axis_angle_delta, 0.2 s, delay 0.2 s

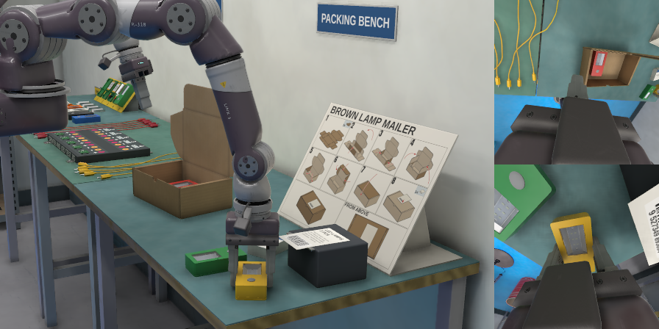R 329 -529 19, -1 1 -100, 80 -59 -1, 55. L 492 207 225, 16 -26 -95, -3 -97 26, 0. Base. Camera -366 -1501 546, 56 79 -25, 82 -57 0

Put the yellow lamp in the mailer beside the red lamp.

right position: -0.1 0.0 4.2; gripper: 5.3
left position: 0.0 0.0 0.0
base: 0.0 0.0 0.0
